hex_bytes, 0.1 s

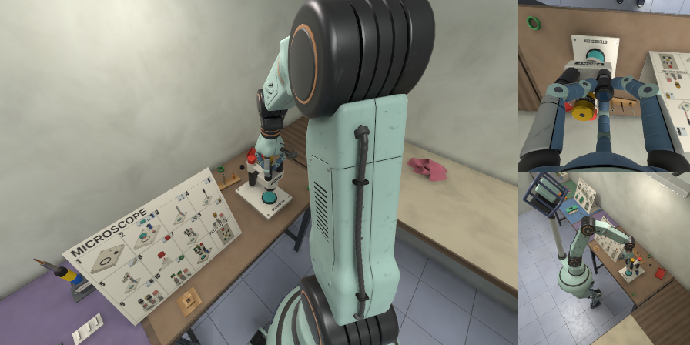R 36 502 509, 0 100 1, -95 0 -31, 24, tips 0 -19 146, 18 10 146, -17 10 146. Base. Camera 1543, 0 72 70, 100 0 0

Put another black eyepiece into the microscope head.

80080181F800800800F09800800800800800800800800800800800800
